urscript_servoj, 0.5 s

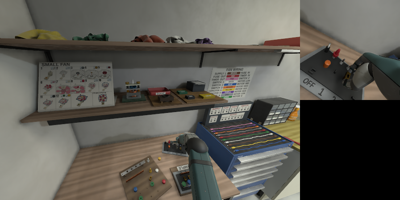R joints 12 66 67 10 5, 772 -133 50, 1 5 -100, 96 -27 0, 11, tips 15 29 124, 15 65 125, 7 45 63. Torso joints 704. Base. Camera 33 169 872, 92 -4 -39, -4 -100 0
servoj([0.2094, 1.1468, 1.1779, 0.1686, 0.0788])
rq_move(225)
set_thumb([0.015, 0.029, 0.124])
set_index([0.015, 0.065, 0.125])
set_middle([0.007, 0.045, 0.063])
set_torso([0.704])
set_base([0.000, 0.000, 0.0000])

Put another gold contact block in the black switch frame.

servoj([0.2086, 1.1789, 1.1614, 0.1515, 0.0673])
rq_move(255)
set_thumb([0.016, 0.038, 0.121])
set_index([0.016, 0.054, 0.122])
set_base([0.000, 0.000, -0.0002])
